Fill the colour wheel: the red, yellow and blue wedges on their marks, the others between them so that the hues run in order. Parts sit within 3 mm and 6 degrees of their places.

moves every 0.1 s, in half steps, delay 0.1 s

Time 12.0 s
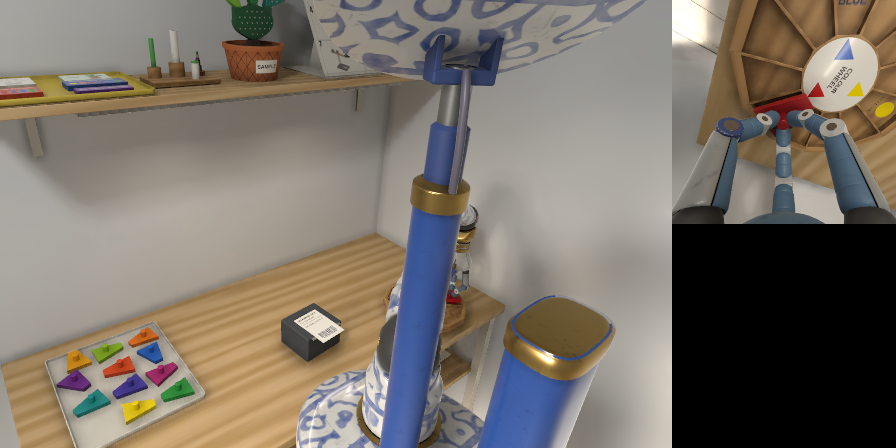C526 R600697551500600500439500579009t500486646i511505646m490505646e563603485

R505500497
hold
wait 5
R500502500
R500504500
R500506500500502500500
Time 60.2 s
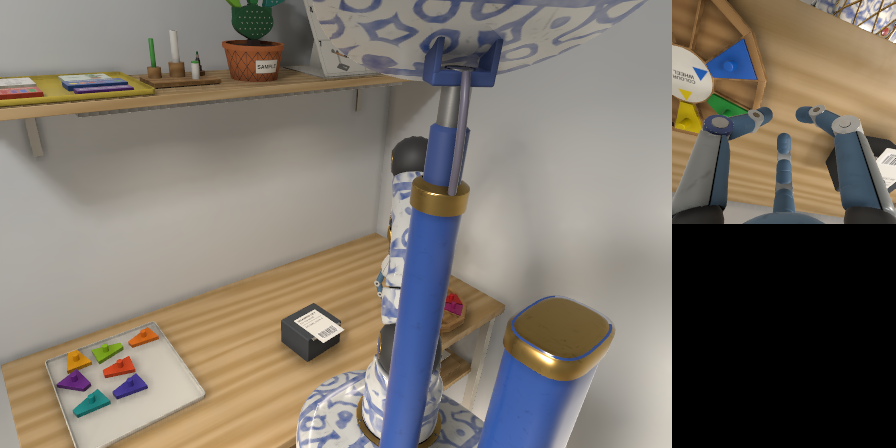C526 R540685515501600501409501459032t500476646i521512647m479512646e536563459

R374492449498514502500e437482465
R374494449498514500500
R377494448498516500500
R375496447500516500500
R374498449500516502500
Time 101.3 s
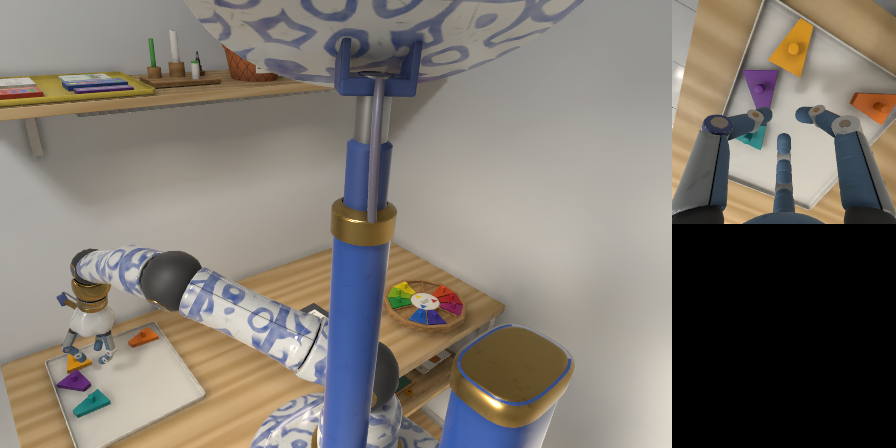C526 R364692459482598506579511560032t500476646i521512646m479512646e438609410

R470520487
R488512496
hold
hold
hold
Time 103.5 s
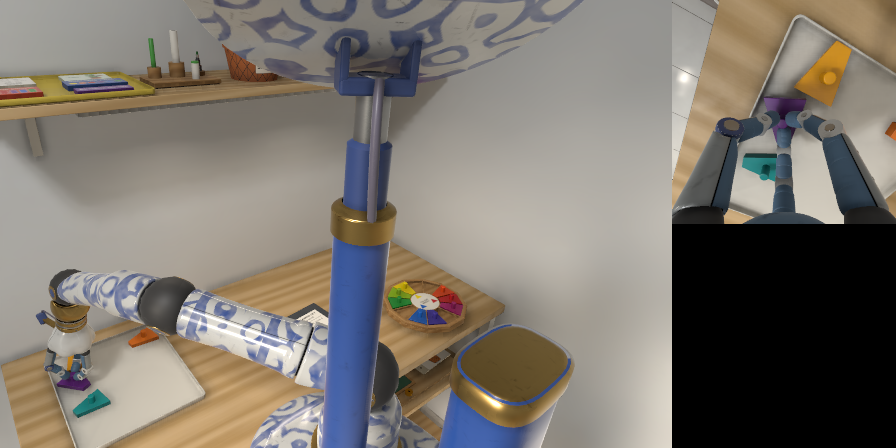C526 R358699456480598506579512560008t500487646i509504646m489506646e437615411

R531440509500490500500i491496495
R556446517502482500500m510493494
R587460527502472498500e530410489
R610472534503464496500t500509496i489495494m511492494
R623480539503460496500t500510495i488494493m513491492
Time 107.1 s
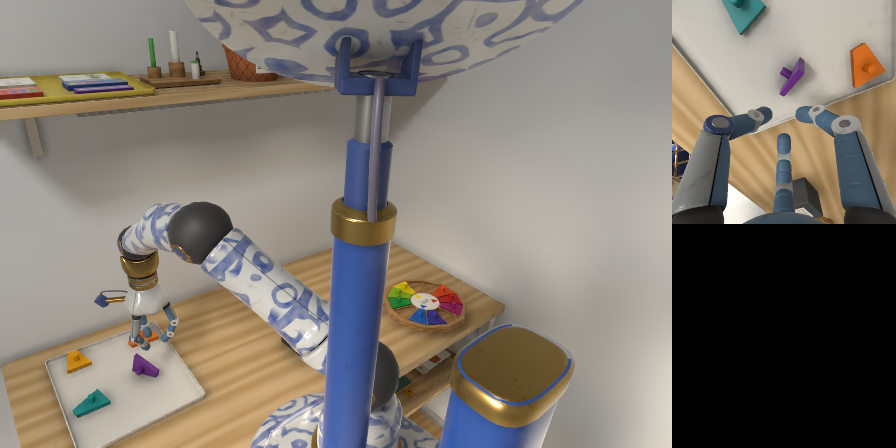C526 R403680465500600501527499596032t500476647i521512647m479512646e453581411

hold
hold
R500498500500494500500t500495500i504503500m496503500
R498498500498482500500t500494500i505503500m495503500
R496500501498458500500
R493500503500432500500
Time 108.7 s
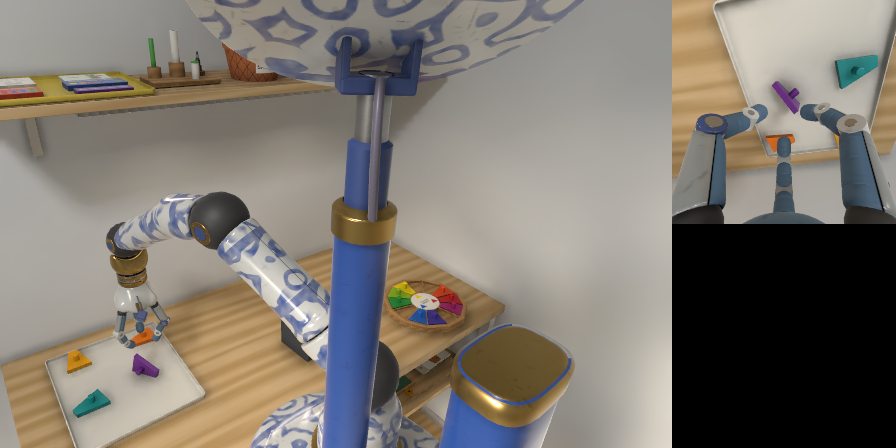C526 R396680467500600500402501481044t500470647i526515647m474515647e457583425

R487498504500394502500
R488500502500394502500
R489506502500400500500
R491514503500414500500e497516516
R492530501500438500500
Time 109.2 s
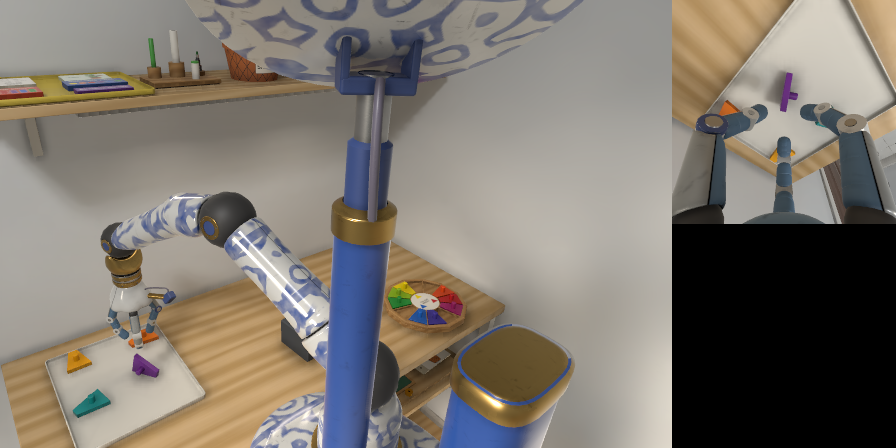C526 R393681468500600500455500411044t500470647i526515647m474515647e458586431

R496544501500464500500
R498538500500484500500
R500524500
R500510500
R500504500
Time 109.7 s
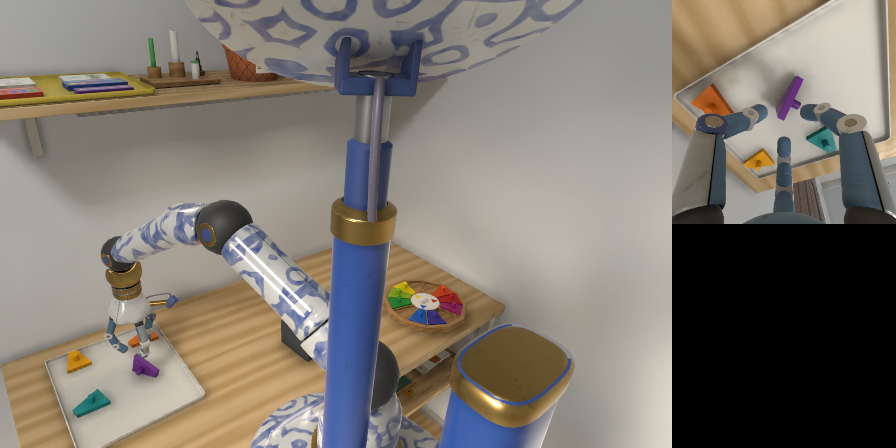C526 R392689468500600501471501404044t500470647i526515647m474515647e457590433

hold
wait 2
R503504496t500502499i498499499m502499499
R503512492500498500500t500506498i492495497m507496498
R504522490t500502500i498499500m501499500
R503530494t500505499i493496498m506496498
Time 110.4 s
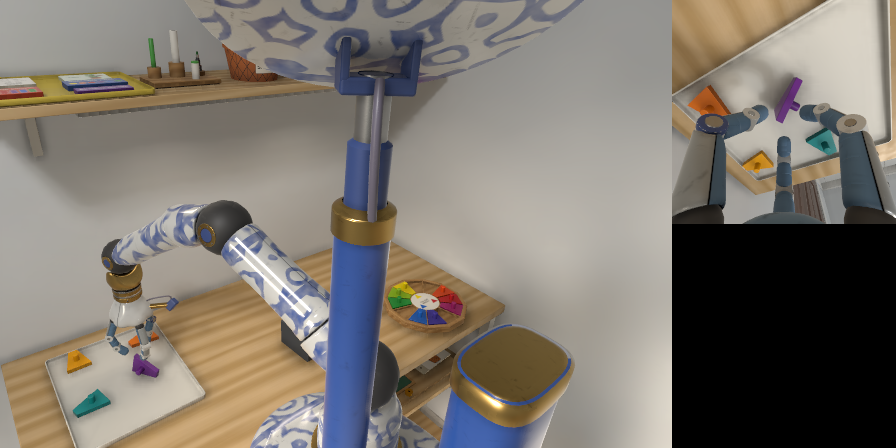C526 R393691467501600501472501404036t500473646i522513645m477513645e456590433

R502534498t500499501i502501501m498501501
R500532500
R500524500
R500518498m499501501
hold
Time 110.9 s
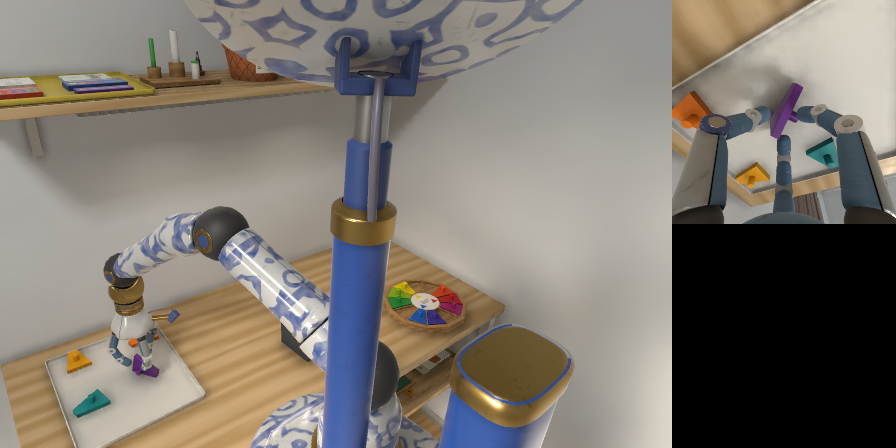C526 R393699466501600500472501404037t500473647i523513646m476514646e455594434

hold
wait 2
Rt500503500i498499500m503498500
Rt500505500i497498500m505497500
Rt500505500i496498500
Rt500505500i496498500m505497500
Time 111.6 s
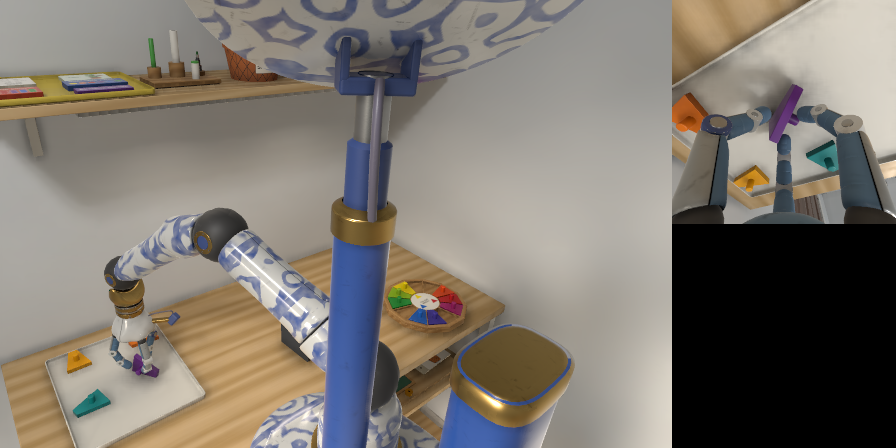C526 R393699466500600501472501404030t500477647i521512646m480512647e454594434

Rt500505500i496498500m505497500
Rt500505500i496498500m505497500
Rt500505500i496498500m505497500
Rt500505500i496498500m505497500
Rt500503500i496498500m505497499
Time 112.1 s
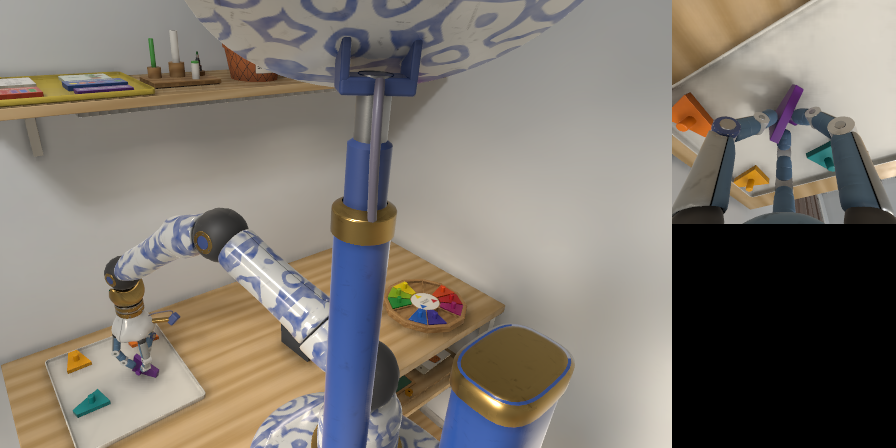C526 R393699466500600501472501404018t500483647i516509646m486508647e454594434

Rt500500499i496497500m500499499
Rt500499499i496497500
Ri496497500
Ri495496500
Ri495496499
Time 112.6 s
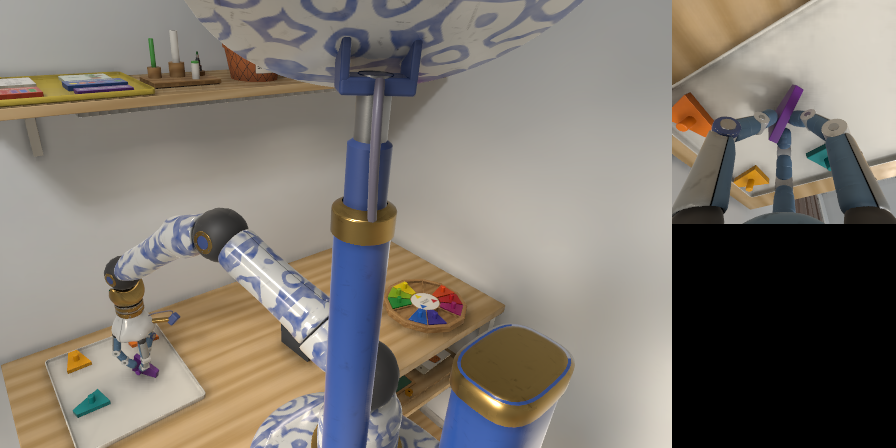C526 R393699466500600501472501404015t500482647i511508647m487508646e454594434

Rt500503499i497497498m503499499
Rt500508496i492494494m509495495
Rt500513494i487491491m515492492
Rt500514493i486490490m513492492
Ri489489491m508493495
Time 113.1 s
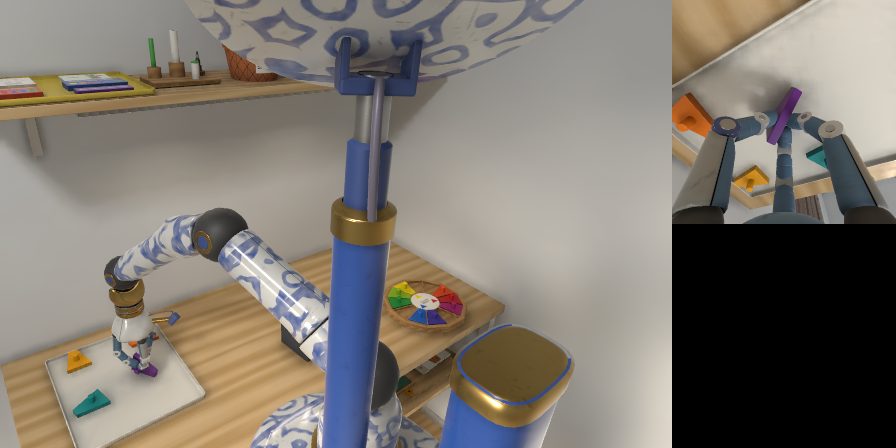C526 R393699466500600501472501404007t500484646i507507645m493505643e454594434

Rm506494496
Rm506493496
Ri490488492
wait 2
R500494500i491487492m505493496
R500488500498500502500
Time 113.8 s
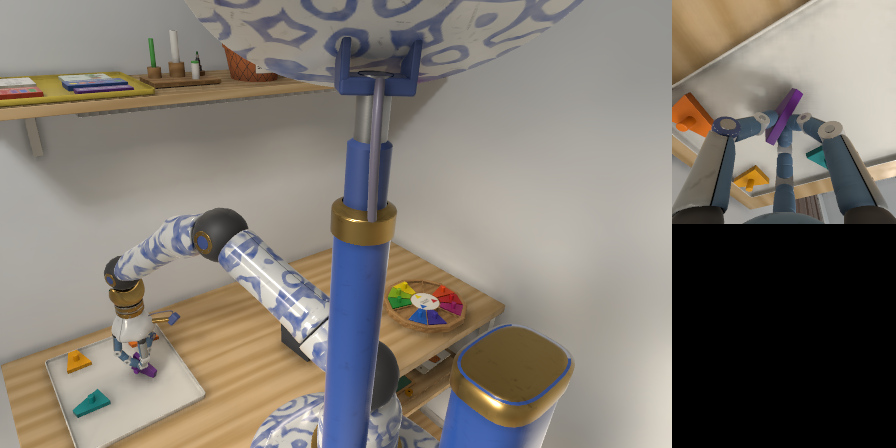C526 R393699466501600501472501404006t500484646i506506645m493505644e455594434

R502482500
R502482500494500501500
R505488497485500504500i492486492m504492496
R507496495477500506500t500512495i494488494m501494498
R509500493468500509500t500510495i496489495m499495499
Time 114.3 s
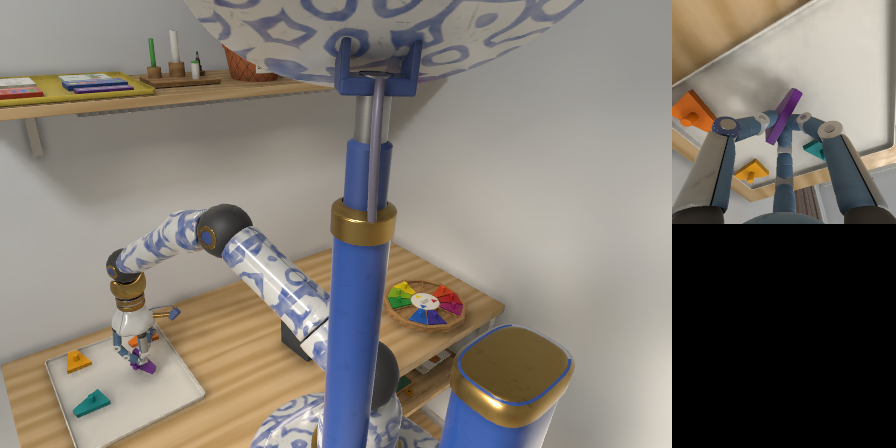C526 R394696465498600493472493404006t500483646i507506645m493505644e458593438

R510500491462500512500t500511495
R511498494459500514500t500514493i495488494m501494498
R511500494460500512500t500516492i493487493m503493497
R510500491460500512500i493486493
R512500492460500512500t500514493
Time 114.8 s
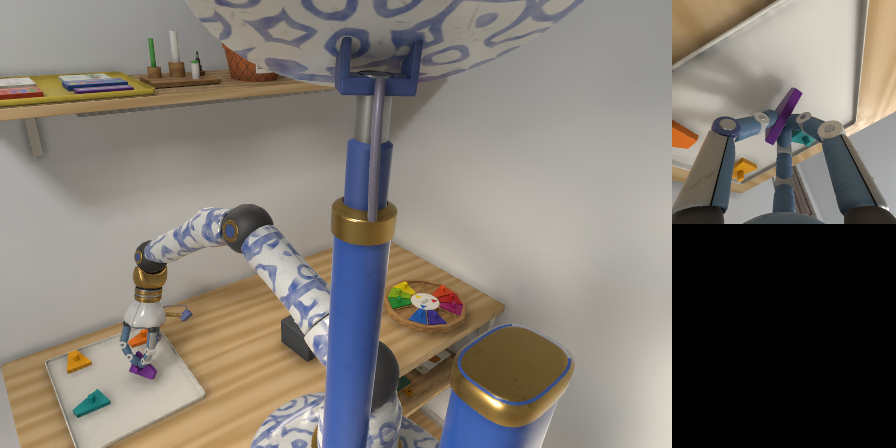C526 R396696462489591460475458413006t500483646i507505645m493505644e466602452

R511500494462500512500
R509502493468500511500
R505508495479500507500
R503512496488500502500t500513494i496488495m499494499
R502514498494500501500t500511495i497491496m497495500
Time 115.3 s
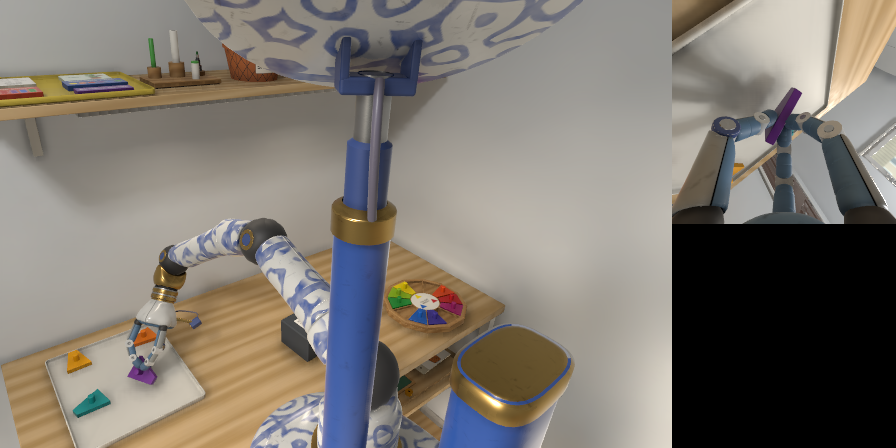C526 R398696460482575437479434428006t500483646i506505645m493504644e469613459

R502514500
Rt500512494
R500502500t500513493
hold
R500500500
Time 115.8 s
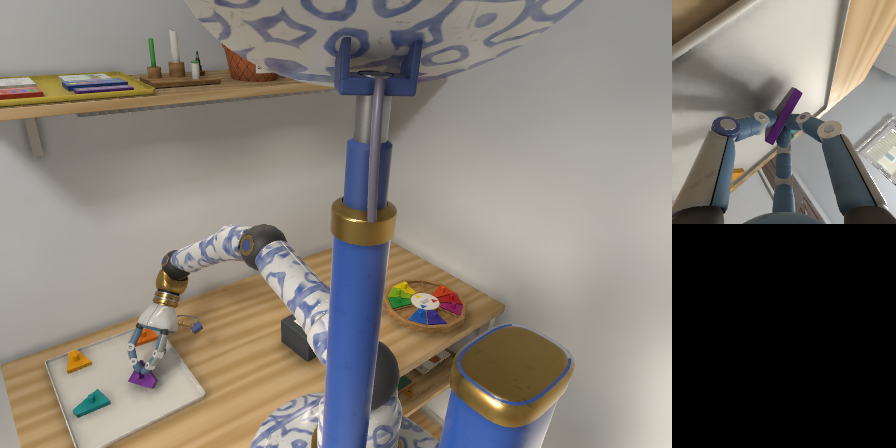C526 R398699460481574436479433429007t500483646i507505645m492504644e469614460

Rt500509496i497495497m499497499
R500504500t500503499i499498499m500499500
R500506500t500499500i501500500m499500500
R500508500t500499500i502500500m499500500
R500506500t500498500i502500500m498501500
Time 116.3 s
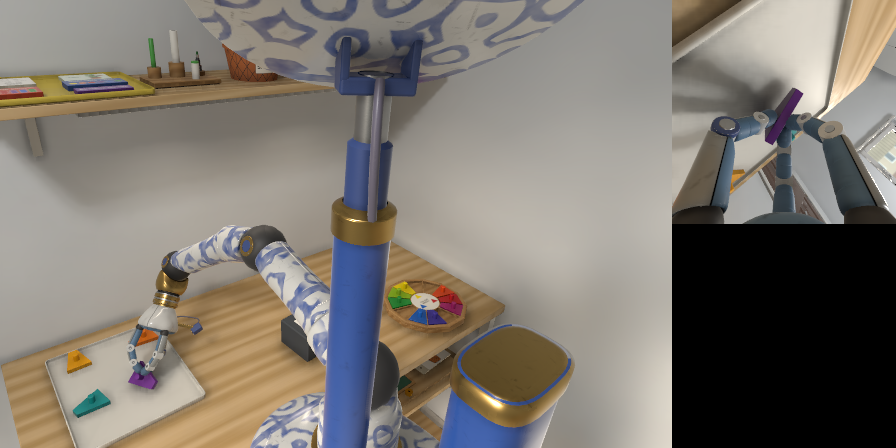C526 R398700460481574436479433429010t500481647i507507645m491505644e469615460

Rt500498500i503501500m497501500
Rt500495500i507503501m493504501
Rt500493500i511505501m491505502
Rt500496500i510505501m492505502
R503500507i507503501m494503502
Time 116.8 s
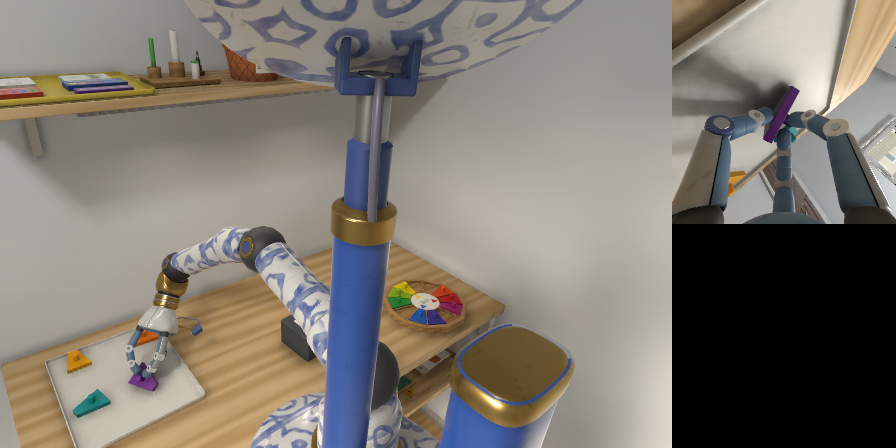C526 R398700460481574436479433429025t500475647i515510646m484509645e469615460

R504498513m497502501
R507496521i502500500m498501500
R508492528m499501500
R509486530
R510480528t500501500
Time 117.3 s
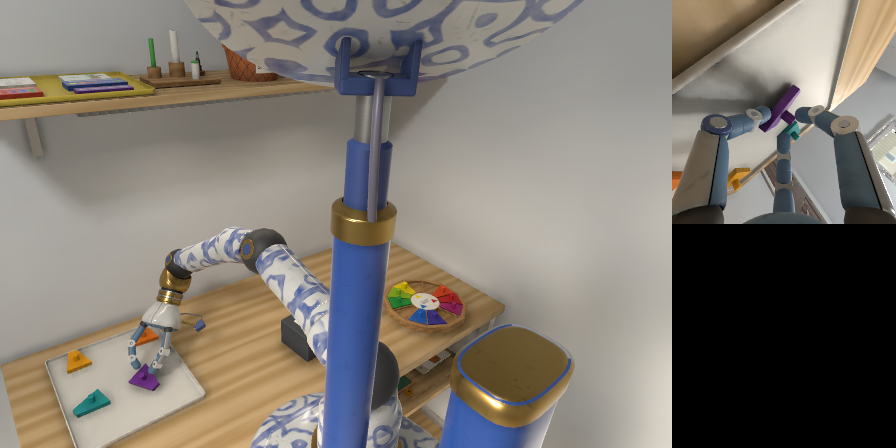C526 R399699465481574436479433429032t500474647i520512646m480512646e470618461

R508474526
R505468519t500501500
R503468509504498499500
R500470498512496500500
R498478488522494500500
